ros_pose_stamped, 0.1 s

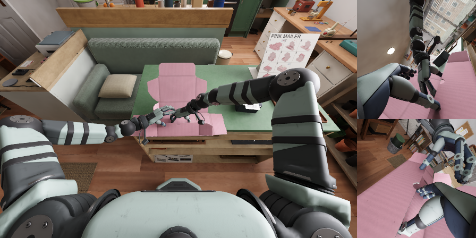R 475 -13 863, 2 2 -100, 7 100 2, 81, tips 11 -7 103, 18 88 104, 2 90 105, -11 90 102. L 453 51 933, 36 -61 -70, -37 60 -71, 81, tips 21 6 105, 17 -89 104, 3 -89 106, -10 -90 102. Base. Head 0 57. Camera 115 0 1444, 54 0 -84, 0 -100 0
right_pose: {position: {x: 0.4749, y: -0.0127, z: 0.8629}, orientation: {x: 0.036, y: 0.999, z: 0.009, w: 0.009}}
right_gripper: {position: 0.0806}
right_thumb: {thumb_x: 0.0112, thumb_y: -0.0075, thumb_z: 0.1029}
right_index: {index_x: 0.0177, index_y: 0.0884, index_z: 0.1045}
right_middle: {middle_x: 0.0021, middle_y: 0.0900, middle_z: 0.1046}
right_ring: {ring_x: -0.0105, ring_y: 0.0899, ring_z: 0.1022}
left_pose: {position: {x: 0.4531, y: 0.0508, z: 0.9333}, orientation: {x: -0.250, y: 0.888, z: -0.372, w: 0.101}}
left_gripper: {position: 0.0806}
left_thumb: {thumb_x: 0.0215, thumb_y: 0.0063, thumb_z: 0.1046}
left_index: {index_x: 0.0175, index_y: -0.0891, index_z: 0.1042}
left_middle: {middle_x: 0.0030, middle_y: -0.0893, middle_z: 0.1057}
left_ring: {ring_x: -0.0102, ring_y: -0.0899, ring_z: 0.1020}
base: {forward: 0.0000, left: 0.0000, turn_left: 0.000}
head: {pan: -0.002, tilt: 0.999}

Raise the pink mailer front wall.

right_pose: {position: {x: 0.4732, y: -0.0156, z: 0.8493}, orientation: {x: 0.037, y: 0.999, z: -0.008, w: 0.001}}
right_gripper: {position: 0.0694}
right_thumb: {thumb_x: 0.0116, thumb_y: -0.0055, thumb_z: 0.1033}
right_index: {index_x: 0.0177, index_y: 0.0897, index_z: 0.1044}
right_middle: {middle_x: 0.0028, middle_y: 0.0853, middle_z: 0.1071}
left_pose: {position: {x: 0.4578, y: 0.0511, z: 0.9234}, orientation: {x: -0.246, y: 0.888, z: -0.374, w: 0.106}}
left_gripper: {position: 0.0802}
left_thumb: {thumb_x: 0.0065, thumb_y: 0.0123, thumb_z: 0.1016}
left_index: {index_x: 0.0178, index_y: -0.0889, index_z: 0.1046}
left_middle: {middle_x: 0.0029, middle_y: -0.0893, middle_z: 0.1057}
left_ring: {ring_x: -0.0110, ring_y: -0.0901, ring_z: 0.1019}
base: {forward: 0.0002, left: -0.0001, turn_left: 0.000}
